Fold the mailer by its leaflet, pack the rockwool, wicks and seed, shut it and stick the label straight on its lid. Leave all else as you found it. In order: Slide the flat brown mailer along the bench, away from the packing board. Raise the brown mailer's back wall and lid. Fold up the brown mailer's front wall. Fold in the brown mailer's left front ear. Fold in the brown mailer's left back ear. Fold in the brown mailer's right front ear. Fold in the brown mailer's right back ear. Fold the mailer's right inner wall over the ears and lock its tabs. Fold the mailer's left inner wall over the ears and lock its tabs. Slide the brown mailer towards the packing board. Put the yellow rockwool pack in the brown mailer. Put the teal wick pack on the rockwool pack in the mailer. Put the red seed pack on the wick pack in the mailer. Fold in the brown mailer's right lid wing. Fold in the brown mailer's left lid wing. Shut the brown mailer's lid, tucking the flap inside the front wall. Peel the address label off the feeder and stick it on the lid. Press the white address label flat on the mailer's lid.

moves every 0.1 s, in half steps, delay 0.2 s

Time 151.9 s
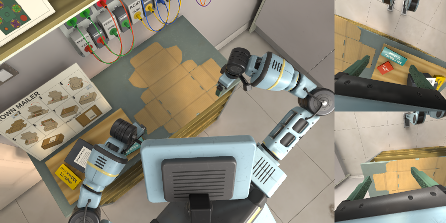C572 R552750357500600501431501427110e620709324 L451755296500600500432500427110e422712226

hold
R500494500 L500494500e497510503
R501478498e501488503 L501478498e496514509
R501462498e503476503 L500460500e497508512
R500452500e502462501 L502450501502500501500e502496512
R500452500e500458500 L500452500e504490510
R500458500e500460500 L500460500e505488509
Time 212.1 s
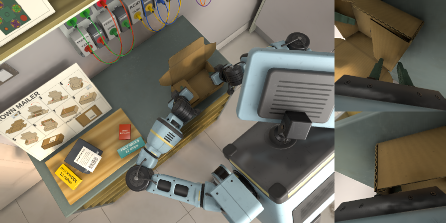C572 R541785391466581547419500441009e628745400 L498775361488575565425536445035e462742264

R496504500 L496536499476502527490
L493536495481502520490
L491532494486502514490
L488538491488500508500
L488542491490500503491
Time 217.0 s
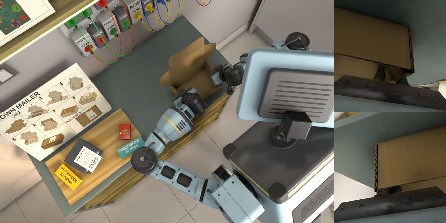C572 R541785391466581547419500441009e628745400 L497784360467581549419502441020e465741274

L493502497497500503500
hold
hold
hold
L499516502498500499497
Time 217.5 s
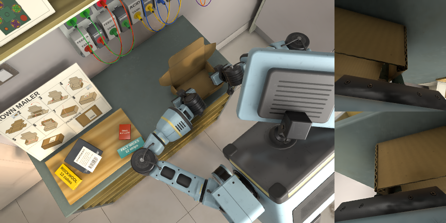C572 R541785390466581547419500441009e628745400 L496784359465581547420500440009e465740274

L499528502
L499542502
L497550501501502498504
L497542503504502501500
L495536507510500508500
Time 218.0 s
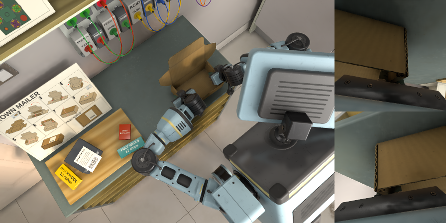C572 R541785390466581547419500441009e628745400 L496786359465581547420500440010e466741274

L493532508515500510500
L492530510519500512500
L492530510519500512500
hold
L494534509513500510500
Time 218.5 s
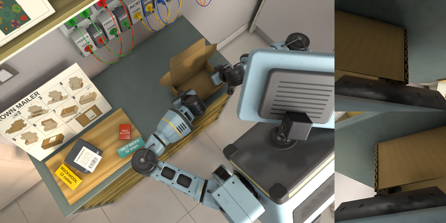C572 R541785390466581548419500441009e628745400 L496786360463578550420500441010e465742274

hold
L495536507512500509500
L497544503505500504500
L498550499498500499500
L500542500496500499500
L500530500496500499500
L500514500500500500500
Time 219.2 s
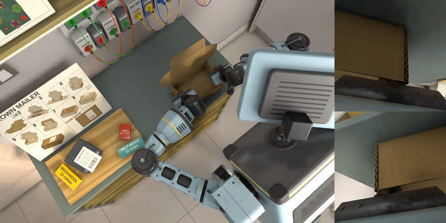C572 R541785390466581547419500442009e628745400 L496786359464579549420500441010e466742274

L500504500500500500500
L500502500
hold
L499502502
hold
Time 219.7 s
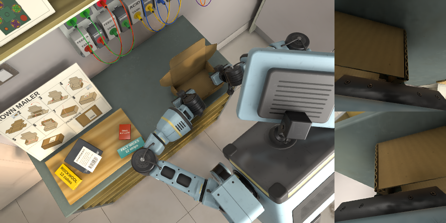C572 R541785390466581547419500441009e628745400 L496787359465581547420500440010e466742274

hold
B500504500
B500509500
B500515500
B500521500
B499527500
B499531500
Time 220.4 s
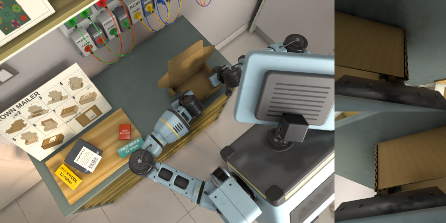C572 R538785388465581547419500441009e626745398 L493787356465581547420500440010e463742273

B500533500
B500535500
L497502501 B500535499
B499534499
B499532500
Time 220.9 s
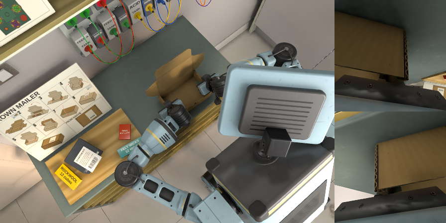C572 R524785377466581547419500441009e613745388 L479787346465581546420500440010e450742262

B500530500
B500526500
B500520500
B500514500
L501502503502502501500 B500508500
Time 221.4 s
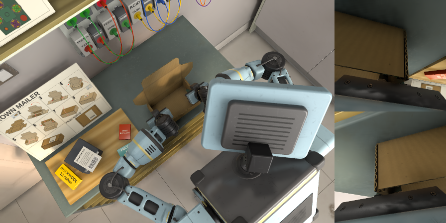C572 R512785367466581547419500441009e600745377 L466787336465581546420500440010e437742252

L499502502
hold
hold
hold
R500500500500500500510 L500500500500500500510
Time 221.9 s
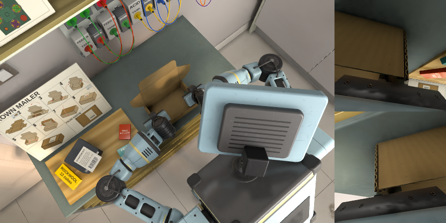C572 R509785365466581548419500441009e596745375 L464787334465581547420500440010e434742249

R500498500500500500517 L500498500500500500517
R499496502 L499496502
R500492500 L499492502
R501474498 L501470498
R503452497 L502446494
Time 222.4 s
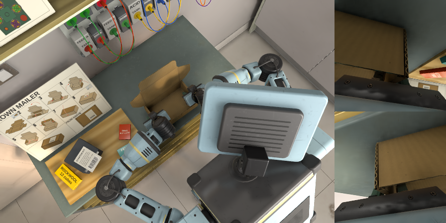C572 R509785365466581547419500441026e596745375 L464786334466582546420500440027e434741249

R507432494 L503428488
R515424495498500499497e505458504 L497422481498500499500
R530432495491500496500e521458506 L477432465493498495500
R547446495481498493496 L454448449487496488500
R569470493467498487500 L426470436479494483500
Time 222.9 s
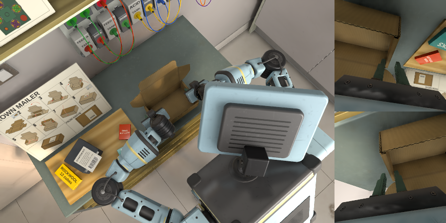C572 R512769364466582547419500441023e597738375 L464770331466582546420500440027e433734248

R584486495455496484495 L407482431472492478500
R590496495447496481500 L403490429471492475500
R590500495445496480496 L402490428471492475500
R579500495454496481500 L400490428471492475500
R564500496463496485500 L402490428470492477503
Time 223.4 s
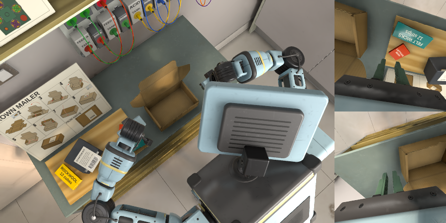C572 R535763362479597508420487441010e617735376 L439763311482596522424501435027e427729227

R538500498478498491500 L402492428474492479500
L402492428477492482512
L400496428485492490500
L400502428493490495511
L399504429498490499500e501494455
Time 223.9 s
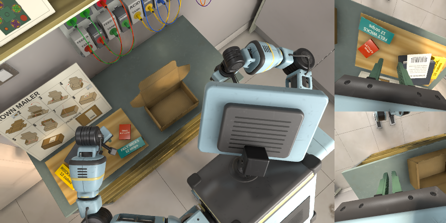C572 R544763362486598490420482442010e624736375 L416760293499600502429501430039e426728220

L399504429499492502511
L399504429499492502500
R500500500 L400506432499490502511
L398506431499490502500
L406508434499492502500
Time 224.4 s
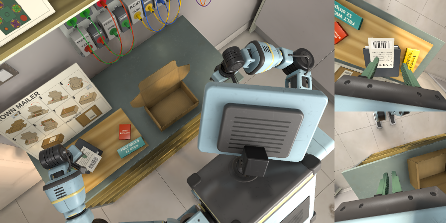C572 R544763362486598490420483442010e623736375 L386762272501600500435501424073e426727210

L436526455499494502500
L466540478
L488530493
L496510500
L499502502
